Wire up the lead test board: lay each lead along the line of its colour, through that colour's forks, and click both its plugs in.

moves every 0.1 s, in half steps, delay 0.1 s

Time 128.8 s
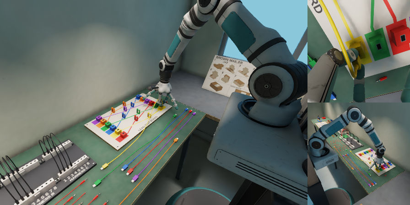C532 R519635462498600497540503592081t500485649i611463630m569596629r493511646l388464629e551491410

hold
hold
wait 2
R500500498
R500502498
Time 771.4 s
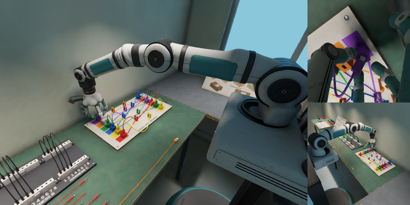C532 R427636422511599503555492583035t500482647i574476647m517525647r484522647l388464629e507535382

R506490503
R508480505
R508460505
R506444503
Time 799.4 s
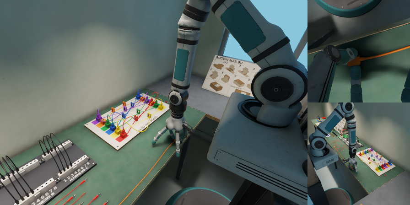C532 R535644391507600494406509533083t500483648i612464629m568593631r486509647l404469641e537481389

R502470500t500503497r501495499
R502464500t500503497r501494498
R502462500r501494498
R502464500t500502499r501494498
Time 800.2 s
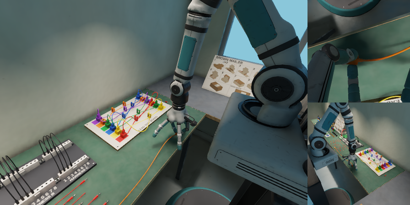C532 R535633391507600494406509533084t500484646i612464629m568593631r482506648l404469641e545471383

R502526498
R502538500
R502540500
R500534500
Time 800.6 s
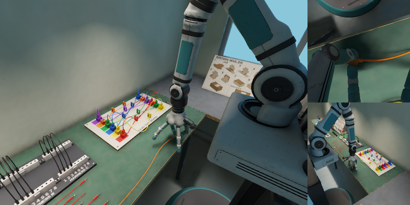C532 R535639391508600494406509533084t500484646i612464629m568593631r482506648l404469641e541475386

R502526498
R502518500
R502510500
hold
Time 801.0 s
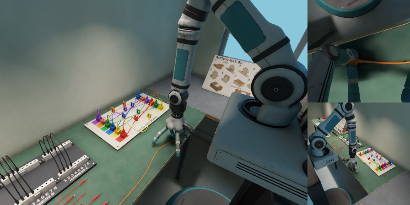C532 R535645391508600494406509533084t500484646i612464629m568593631r482505648l404469641e537481389

Rt500501501
Rt500502502
Rt500504501
Rt500505500
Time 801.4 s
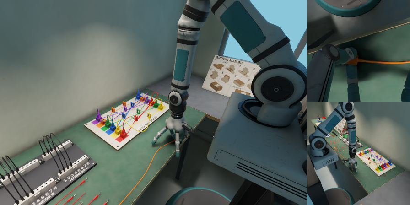C532 R534645391507600495406509533085t500482648i612464629m568593631r482504648l404469641e536481389

Rt500507497
Rt500494499r497504500
Rt500494498
Rt500494498r497504500
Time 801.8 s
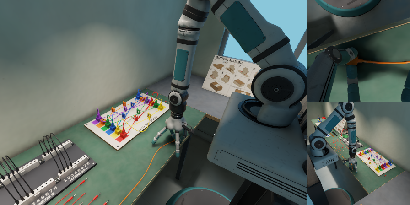C532 R534645391507600495406509533085t500482648i612464629m568593631r482505647l404469641e536481389

Rt500492500r497504500
Rt500495501r497505500
Rt500498502r496506502
Rt500501501r494508503
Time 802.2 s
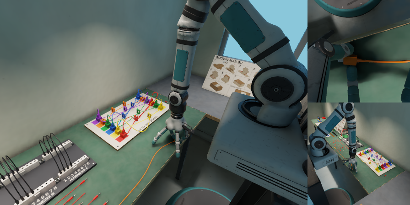C532 R535646391507600494406509533093t500473648i612464629m568593631r480507646l404469641e536482389

Rr493509504
hold
Rr495507503
Rr497504503
Rr498502502
Rr500500501
Rr500500501
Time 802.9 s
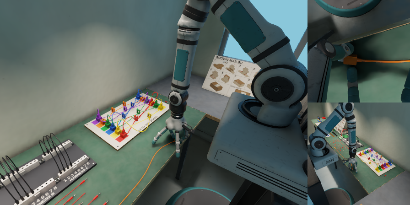C532 R535645391507600495406509533094t500474649i612464629m568593631r478510647l404469641e536481389

R502496500r501500501
R504490500500502500500
R504484502500514500500t500501500r501503501
R504484502500528500500t500502499r504506500
R504490502500538498500t500503499r505508500
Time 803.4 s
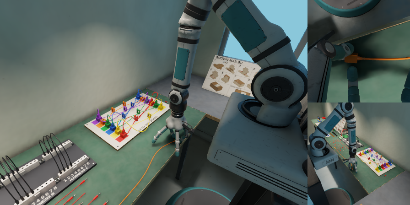C532 R535643391507600494408509537094t500474649i612464629m568593631r479510648l404469641e538480389

R506496505502542498500t500503499r504507500
R504500504502538498500t500502499r503504499
R504500502502530500500r502502499
R504500502500516500500
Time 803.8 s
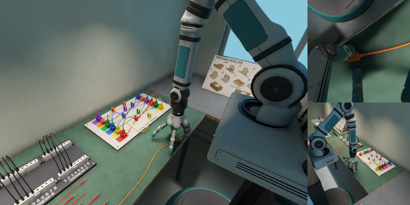C532 R535642392507600493422509562092t500477647i612464629m568593631r484518648l404469641e539479389

R504500500500504500500
R502500500r500501500
hold
hold
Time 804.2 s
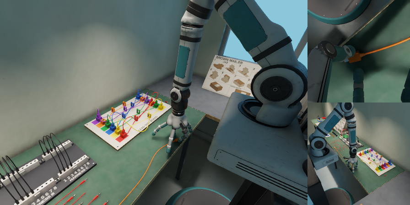C532 R535643392506600493427509568092t500478647i612464629m568593631r486519647l404469641e539479389

R502504500
R502512500
R502512500
R502508498
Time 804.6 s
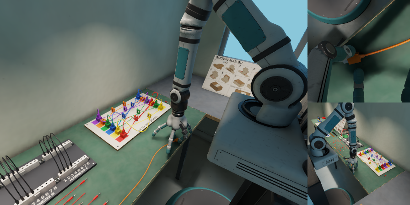C532 R535645392506600493427509568092t500478647i612464629m568593631r485520647l404469641e539480390

R502504500
R502502500
hold
Rr500502501
Rr499502501
Rr499503501
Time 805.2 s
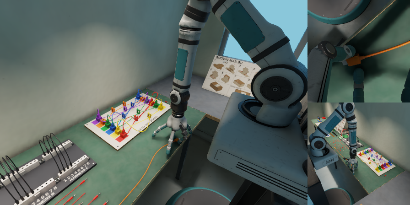C532 R535645392506600494427509568092t500478647i612464629m568593631r486519646l404469641e538481391

Rr499504501
R500500498502500502500
R500500498504500502500r499504502
Rr499504502
hold
